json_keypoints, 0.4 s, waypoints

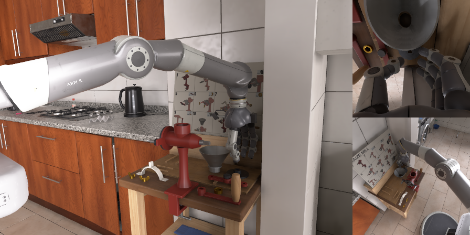R 805 -220 91, 5 -2 -100, 100 3 5, 33, tips 0 -30 176, 30 27 178, 0 27 178, -30 26 178. Base. Camera 10 -628 389, 73 66 -18, 66 -75 -4
{"arm": {"points": [799.1, -217.1, 210.6, 778.7, -220.2, 89.4, 832.0, -218.9, 92.2], "thumb": [0.0, -29.8, 175.7], "index": [30.3, 27.0, 178.1], "middle": [0.0, 26.8, 178.3], "ring": [-30.3, 26.4, 178.2]}, "base": [0.0, 0.0, 0.000]}

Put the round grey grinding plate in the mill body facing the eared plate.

{"arm": {"points": [806.6, -195.4, 260.5, 788.8, -216.3, 141.4, 832.2, -203.0, 141.3], "thumb": [0.0, -24.1, 175.2], "index": [30.3, 22.7, 177.5], "middle": [0.0, 22.4, 177.7], "ring": [-30.3, 22.6, 177.6]}}
